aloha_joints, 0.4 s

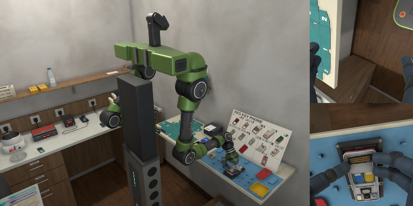R joints -1 -13 101 -40 -89 -86, 377 -287 928, 2 0 -100, 2 100 0, 31, tips 0 -25 130, 12 24 130, -12 23 131. L joints 8 -56 137 0 -94 0, 159 232 1010, 45 6 -89, -88 -13 -45, 126, tips 0 75 145, 12 -74 147, -12 -74 147. Torso joints 831. Base. Camera -588 -930 1931, 49 77 -41, 83 -56 -6
[0.137, -0.978, 2.392, 0.001, -1.643, 0.005, 1.00, 0.000, 0.075, 0.145, 0.012, -0.074, 0.147, -0.012, -0.074, 0.147, -0.020, -0.228, 1.769, -0.703, -1.553, -1.509, 0.25, 0.000, -0.025, 0.130, 0.012, 0.024, 0.130, -0.012, 0.023, 0.131, 0.831, 0.000, 0.000, 0.000]

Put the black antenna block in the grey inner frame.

[0.133, -0.978, 2.392, 0.001, -1.643, 0.008, 1.00, 0.000, 0.075, 0.145, 0.012, -0.074, 0.147, -0.012, -0.074, 0.147, -0.024, -0.235, 1.806, -0.666, -1.584, -1.531, 0.25, 0.000, -0.025, 0.129, 0.012, 0.024, 0.131, -0.012, 0.023, 0.130, 0.831, 0.000, 0.000, 0.000]
